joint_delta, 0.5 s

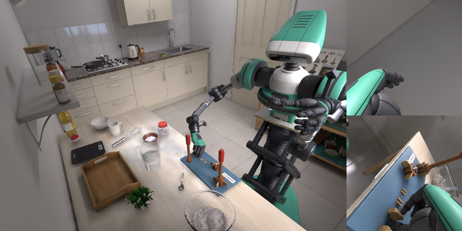R joints 11 53 -21 98 83 -57 -84, 457 -263 36, 34 -4 -94, 7 100 -1, 6, tips 15 32 125, 15 62 125, 7 43 74, -10 40 66, -21 39 59. L joints 41 -6 10 126 6 -63 75, 570 233 583, 81 -58 11, -57 -81 -14, 96, tips 15 12 123, 21 -106 124, 4 -106 125, -13 -107 122, -28 -104 102. Torso joints 292. Base. Camera 1086 430 855, -49 -72 -49, -79 60 -8

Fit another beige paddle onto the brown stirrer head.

R500500500500500500500494t500510500i501491500m500500500r500500500l500500500
